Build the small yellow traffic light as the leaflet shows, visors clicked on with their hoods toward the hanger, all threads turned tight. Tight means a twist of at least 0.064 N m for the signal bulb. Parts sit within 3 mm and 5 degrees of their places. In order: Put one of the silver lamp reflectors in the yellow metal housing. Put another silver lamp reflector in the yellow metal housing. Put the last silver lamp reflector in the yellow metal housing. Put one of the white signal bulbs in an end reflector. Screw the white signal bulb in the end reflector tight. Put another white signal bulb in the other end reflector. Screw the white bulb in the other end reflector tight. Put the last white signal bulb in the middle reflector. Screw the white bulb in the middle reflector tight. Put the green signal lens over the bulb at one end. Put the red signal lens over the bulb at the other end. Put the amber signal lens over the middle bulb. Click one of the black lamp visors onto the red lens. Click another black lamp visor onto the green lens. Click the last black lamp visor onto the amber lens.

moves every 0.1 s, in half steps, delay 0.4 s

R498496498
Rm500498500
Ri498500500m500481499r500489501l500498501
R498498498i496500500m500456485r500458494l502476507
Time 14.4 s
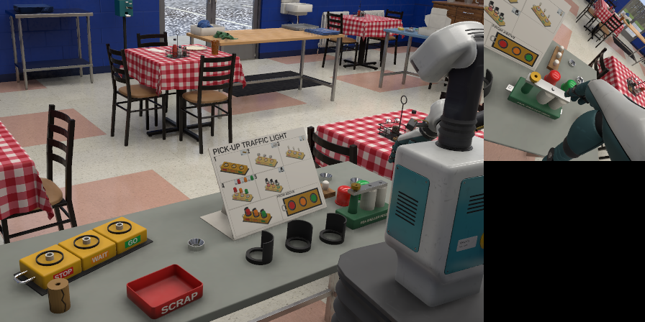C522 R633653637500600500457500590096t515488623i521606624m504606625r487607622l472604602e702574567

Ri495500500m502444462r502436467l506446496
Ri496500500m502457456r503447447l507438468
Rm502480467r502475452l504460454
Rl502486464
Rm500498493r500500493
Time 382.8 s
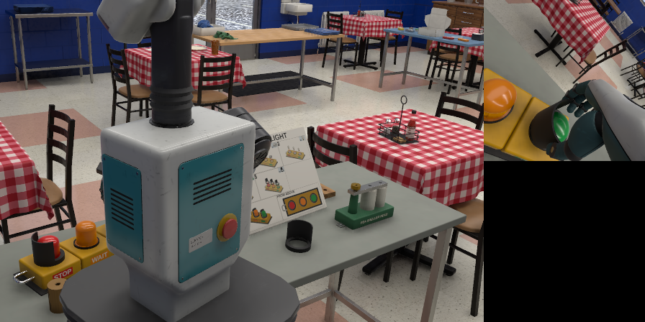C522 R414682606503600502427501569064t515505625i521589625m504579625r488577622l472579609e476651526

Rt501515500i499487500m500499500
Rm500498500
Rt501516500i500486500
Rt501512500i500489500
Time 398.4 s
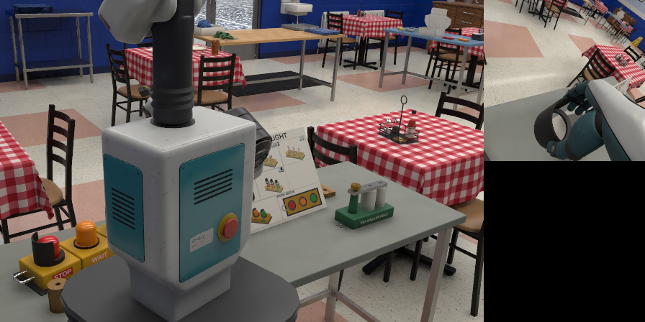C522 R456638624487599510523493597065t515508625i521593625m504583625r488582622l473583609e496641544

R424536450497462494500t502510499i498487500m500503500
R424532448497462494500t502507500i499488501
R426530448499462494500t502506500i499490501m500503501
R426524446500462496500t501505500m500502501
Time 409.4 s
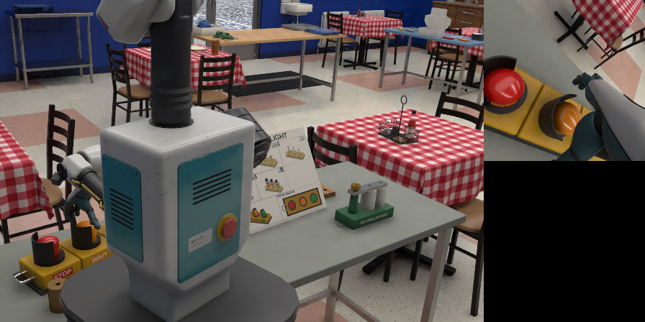C522 R397687581516597484432523569096t515464607i521630607m504630608r488631604l469625584e457648514

R559432524524502532500
R578430530531502543500
R584432531535502544500
R582434531535502544500
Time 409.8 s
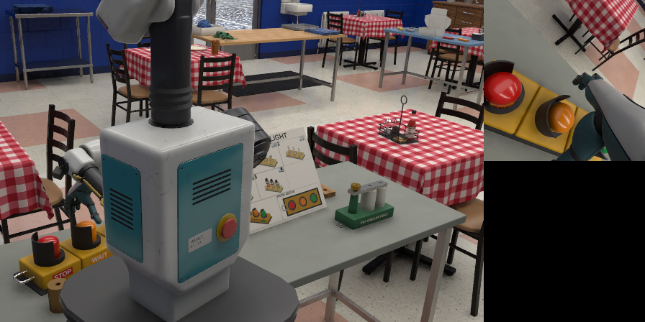C522 R398681582513598486431519570096t515464607i521630607m504630608r488631604l469625583e458648514

R578436532535500544500
R570440528533500541500
R561448525528500535500
R548458519521502528500
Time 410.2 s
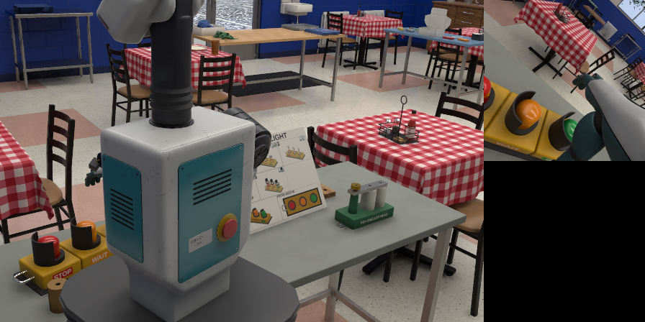C522 R412667589486599508432484571096t515464607i521630607m504631608r488631604l469625583e477658513

R536470514517500522500
R517482506510500513500
R504492502
hold
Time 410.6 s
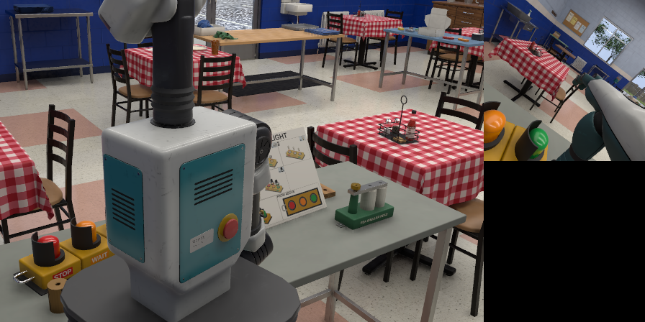C522 R426655596459586530442450564096t515464607i521630607m504631608r488631604l469625583e514659517

hold
hold
hold
R498500500
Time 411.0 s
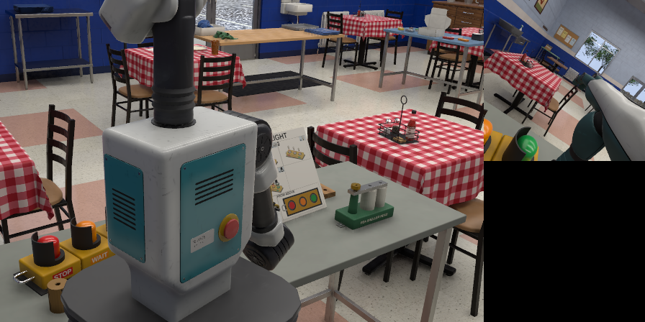C522 R429653597454582534445444561096t515464607i521630607m504631608r488631604l469625583e520657518

hold
R498498498
hold
hold
hold
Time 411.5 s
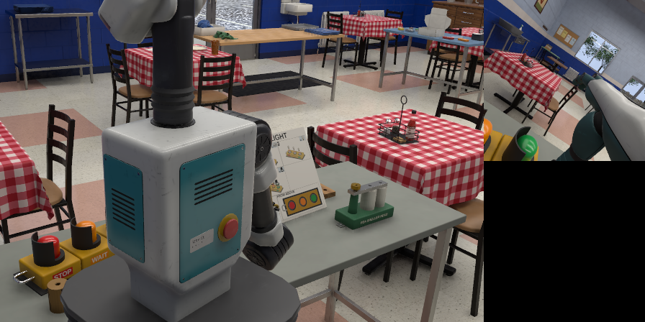C522 R429653598454582534445444562096t515464607i521630607m504631608r488631604l469625583e520657518

hold
hold
hold
hold
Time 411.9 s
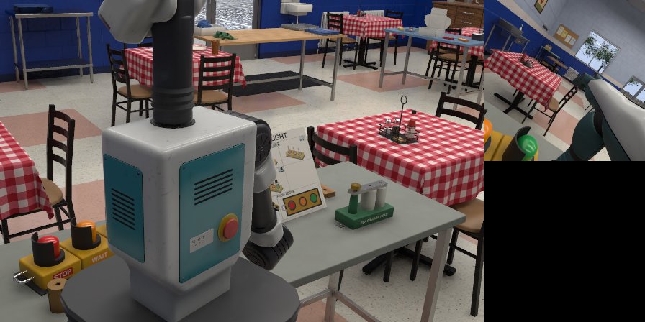C522 R429653598454582534445444562096t515464607i521630607m504631608r488631604l469625583e520657518

hold
hold
hold
hold
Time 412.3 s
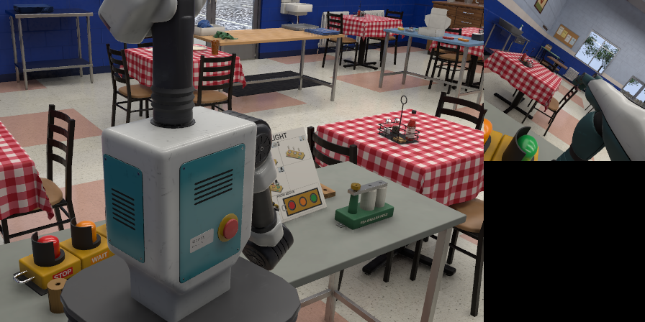C522 R429653598454582534445444562096t515464607i521630607m504631608r488631604l469625583e520657518

done
